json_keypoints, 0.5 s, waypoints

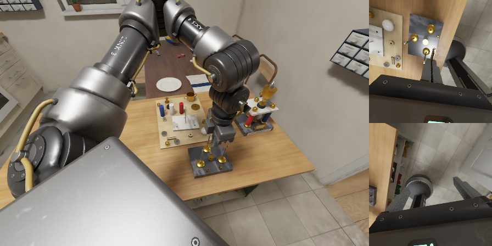R 527 -353 264, 0 0 -100, 0 -100 0, 110. L 399 156 217, 0 0 -100, -62 -79 0, 2. Base. Head 41 48. Camera 110 51 637, 51 44 -74, 65 -76 0
{"right": {"points": [527.5, -352.7, 384.3, 527.3, -287.6, 264.3, 527.3, -417.6, 264.3]}, "left": {"points": [398.5, 155.9, 337.1, 392.1, 147.6, 217.0, 405.5, 164.8, 217.1]}, "base": [0.0, 0.0, 0.000], "head": [0.711, 0.834]}

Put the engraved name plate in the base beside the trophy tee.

{"right": {"points": [527.4, -351.7, 384.9, 527.3, -286.7, 265.0, 527.3, -416.7, 264.9]}, "left": {"points": [397.6, 128.5, 267.1, 391.6, 120.1, 147.2, 403.9, 135.9, 147.1]}, "base": [0.0, 0.0, -0.001]}
